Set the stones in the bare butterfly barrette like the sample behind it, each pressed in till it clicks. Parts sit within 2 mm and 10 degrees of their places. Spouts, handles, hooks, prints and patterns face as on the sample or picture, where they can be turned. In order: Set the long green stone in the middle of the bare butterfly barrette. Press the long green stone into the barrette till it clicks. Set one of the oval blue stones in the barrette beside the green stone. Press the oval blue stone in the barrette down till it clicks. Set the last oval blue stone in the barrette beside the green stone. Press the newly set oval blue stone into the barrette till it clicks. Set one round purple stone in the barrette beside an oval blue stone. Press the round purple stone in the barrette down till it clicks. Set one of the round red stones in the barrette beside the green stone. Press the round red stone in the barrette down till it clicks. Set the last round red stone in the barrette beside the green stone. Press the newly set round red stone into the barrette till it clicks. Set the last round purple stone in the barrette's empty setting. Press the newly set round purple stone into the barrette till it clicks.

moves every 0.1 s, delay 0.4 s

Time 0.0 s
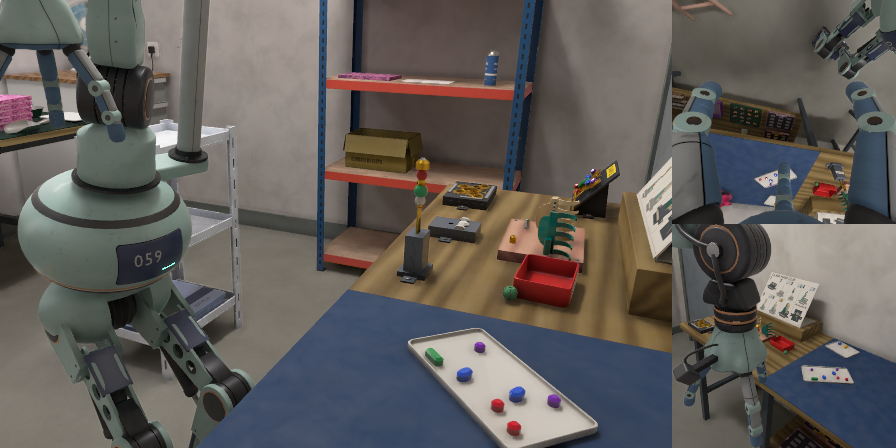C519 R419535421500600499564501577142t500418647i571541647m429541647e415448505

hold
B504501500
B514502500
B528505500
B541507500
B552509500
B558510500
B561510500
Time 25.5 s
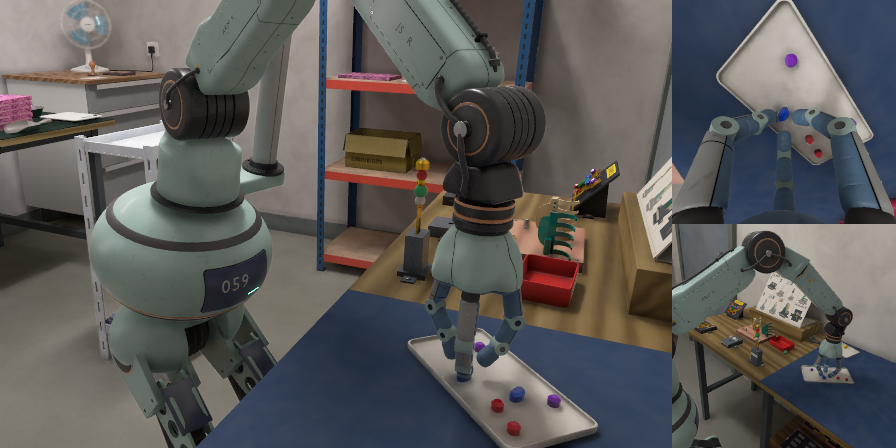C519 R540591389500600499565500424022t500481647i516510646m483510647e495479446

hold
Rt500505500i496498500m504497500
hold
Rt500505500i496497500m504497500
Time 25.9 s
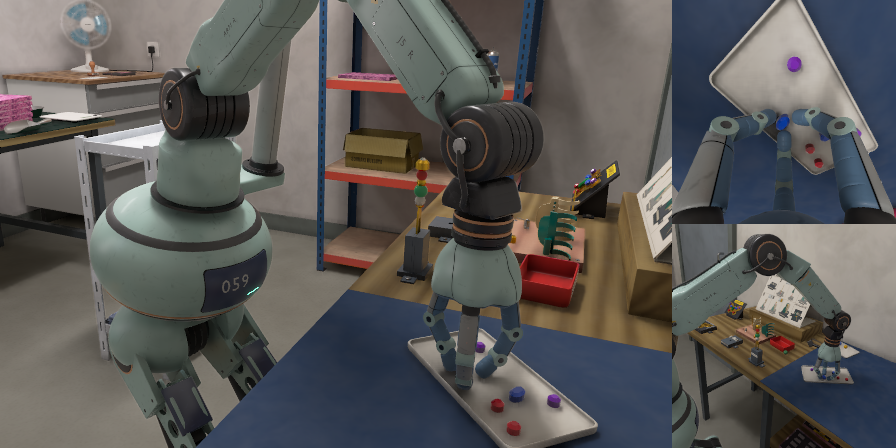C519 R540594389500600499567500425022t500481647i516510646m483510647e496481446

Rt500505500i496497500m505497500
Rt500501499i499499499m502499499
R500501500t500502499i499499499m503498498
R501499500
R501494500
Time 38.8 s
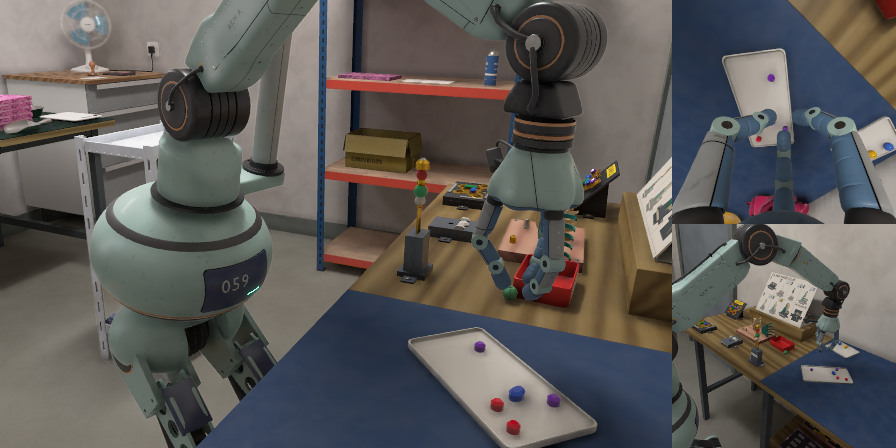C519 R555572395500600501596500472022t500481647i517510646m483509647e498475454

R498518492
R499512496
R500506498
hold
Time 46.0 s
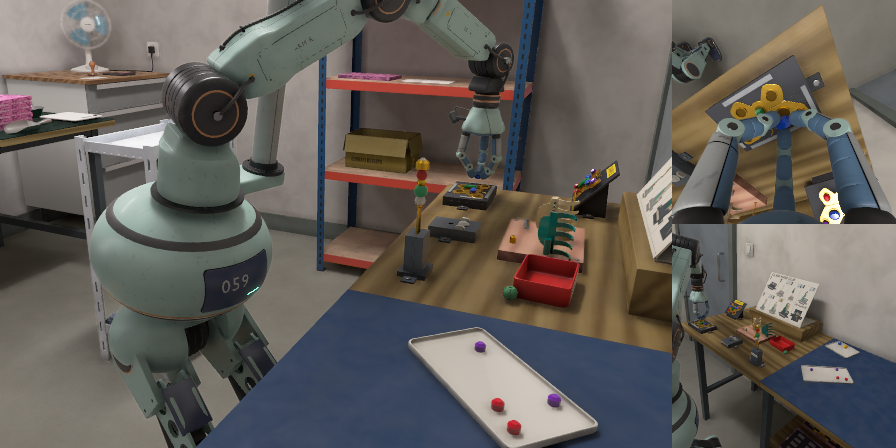C519 R588584580500600500599500512014t500486647i513508647m487508647e520490535

R500513499
R500513499
R500509500
R499505500
hold
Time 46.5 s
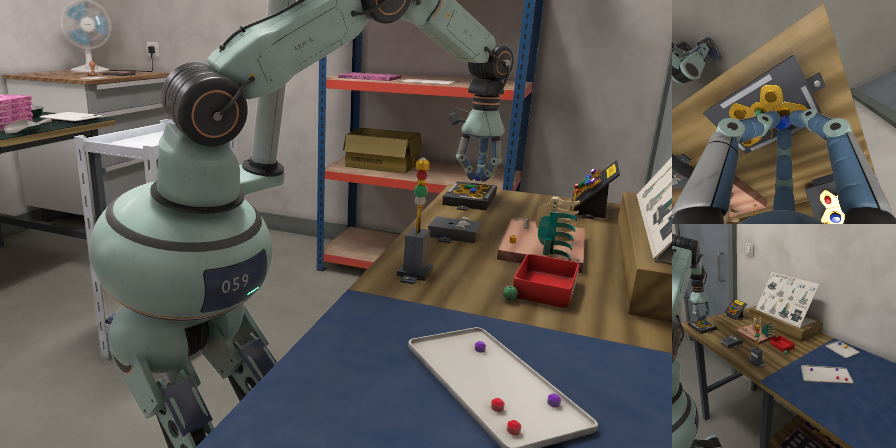C519 R588586580500600500599500512014t500486647i513508647m487508647e521490535

R500501500
hold
Rt500501500m501499500
Ri499500500
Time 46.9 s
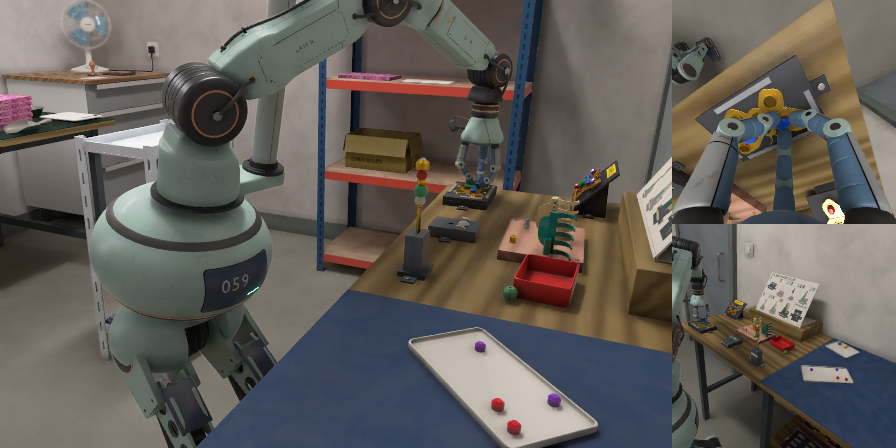C519 R587589579500600500599500512013t500486647i513508646m487508646e521491535

R500500500t500499500i501501500m499501500
Rt500497500i503502500m497502500
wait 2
R500499500t500498500i501500500m499500500
R500494499
R500490498
R500493499
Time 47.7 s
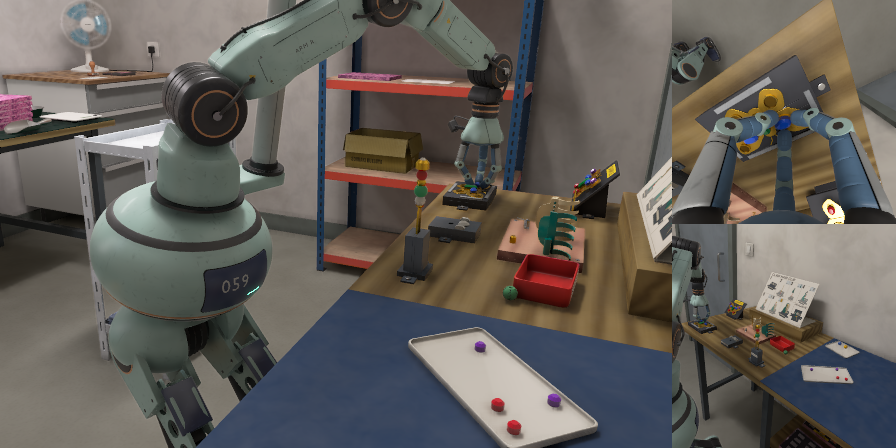C519 R588589579500600500599500512019t500484647i515509646m485510646e521491535

R500498500
hold
hold
Rt500506500i496498500m504497500
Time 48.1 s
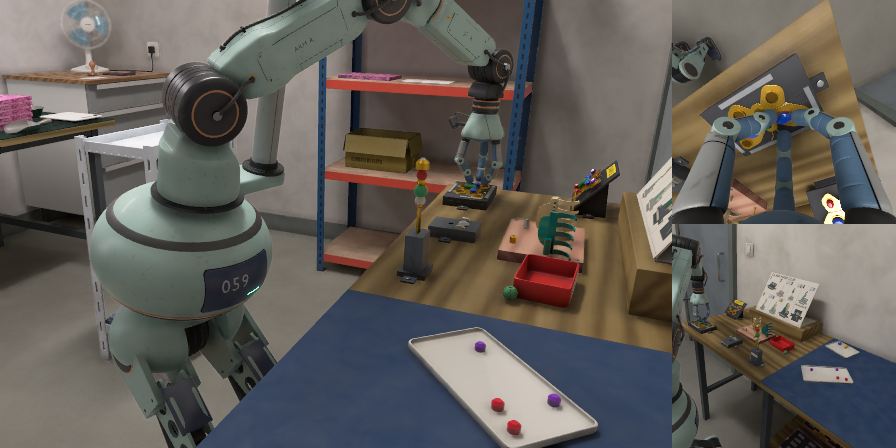C519 R588586579500600500599500512020t500482647i516509646m484510647e521490535

hold
Ri496498500m504497500
Rt500506500i496497500m505497500
Rt500506500i496498500
Rt500506500i496497500m505498500
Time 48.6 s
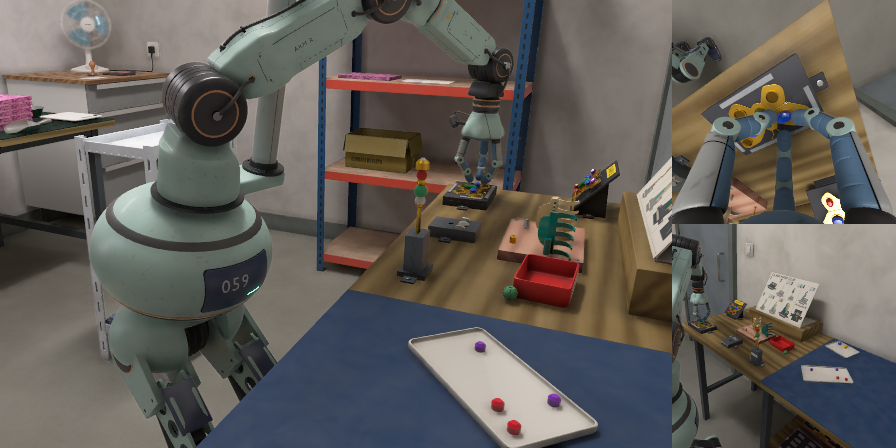C519 R588586579500600500599500512019t500483647i515509646m484509647e521490535

Rt500505500i496497500m505497500
Ri496497500m505497500
Rt500503499i495497500m505497499
R500503500t500505498i496498498m504497498
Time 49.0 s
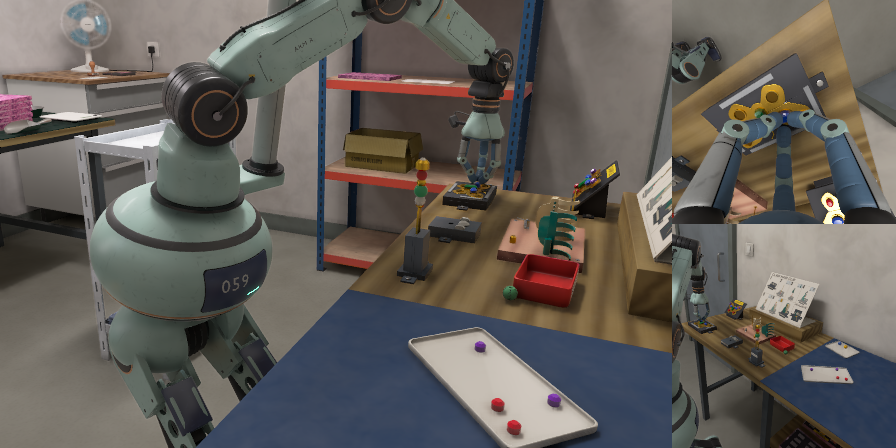C519 R588586579500600500599500512006t500491647i511506647m490506647e521490535

R500506500t500506497i495497497m506496496
R499509500t500507497i494497496m507496496
R499513500t500509496i491495495m510494495
R499517500
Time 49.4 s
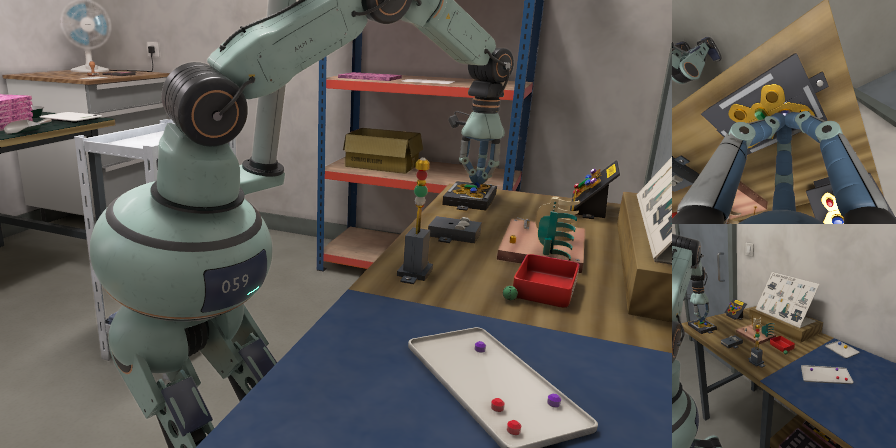C519 R588586579500600500599500512000t500493648i508504648m493504648e521490535

R500520500
R499520500m510494494
hold
hold
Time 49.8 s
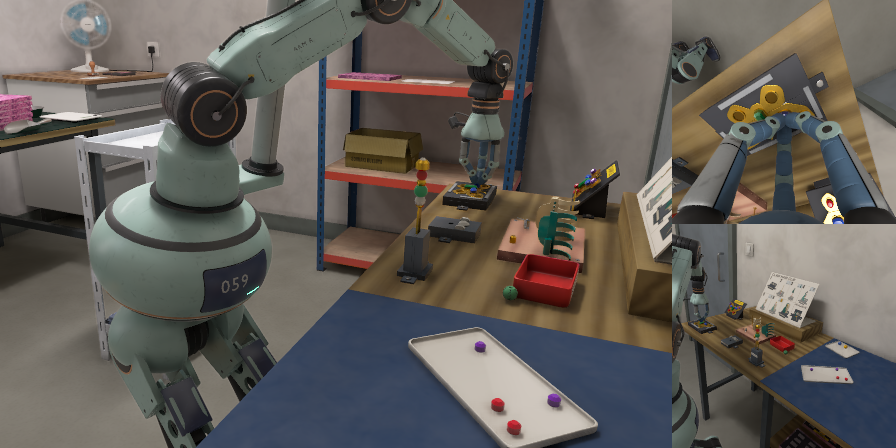C519 R588587579501600500599499512000t500494648i508505647m492505648e521490535

R500508500t500507496i492495495m508495495
R500497500t500499498i498498497m502498497
R500491499t500491499i505502499m495502499
R499487498t500488500i508504500m491504500
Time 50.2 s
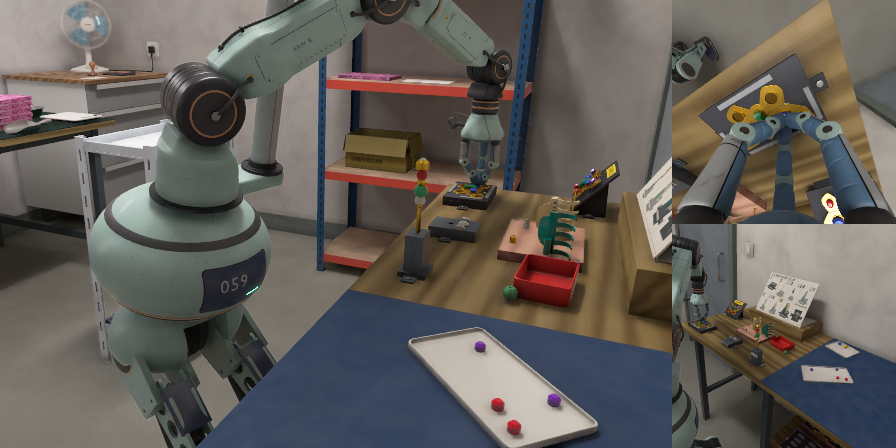C519 R588587579501600500599499512000t500494648i508505647m492505648e521491535

R499483496t500490500
R499478493
R498474484500499500500
R496471474
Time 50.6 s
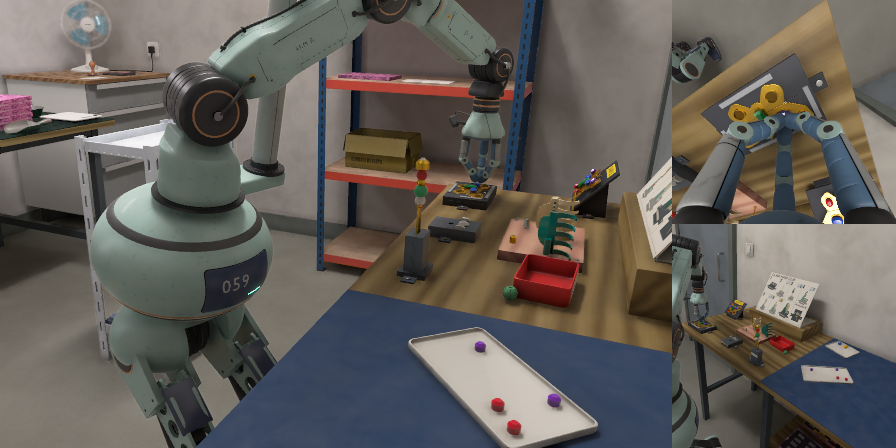C519 R588585579500600500599500512001t500492646i508505646m492505646e521490535

R495473463500499500500i501500500
R494478454
R493484450499498501500
R493488448
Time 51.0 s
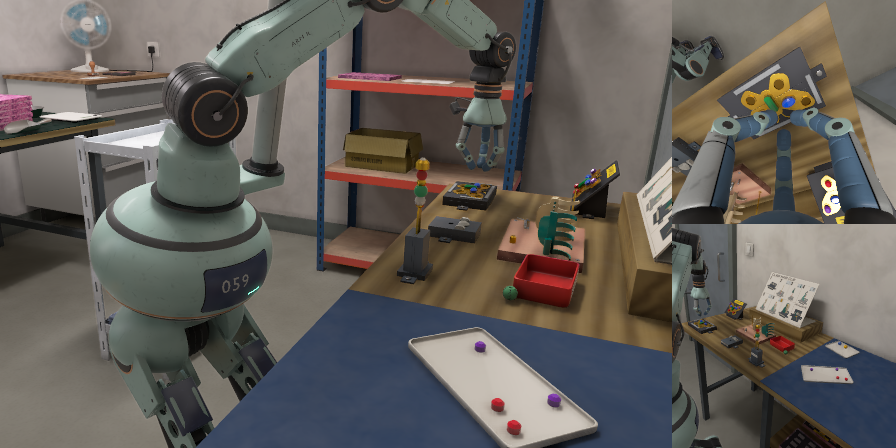C519 R587576575500600500599500513019t500483646i515509647m485509647e518484531

R493492447500498500500
R492495447500498500500
R492497447
R493498446499499501500
